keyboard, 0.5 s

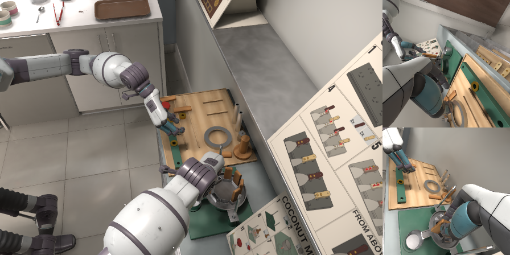R 70 849 505, 5 100 6, 50 -7 87, 0, tips 21 44 153, 25 69 155, 9 55 79. L -43 896 780, 66 74 14, -21 0 98, 34, tips 21 -31 153, 30 -86 154, 6 -85 154. Base. Camera 1027, 1 76 65, 100 -2 0

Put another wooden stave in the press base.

R> d53 f7 s23 q11 L> d8 f30 w139 k6 j28 x1
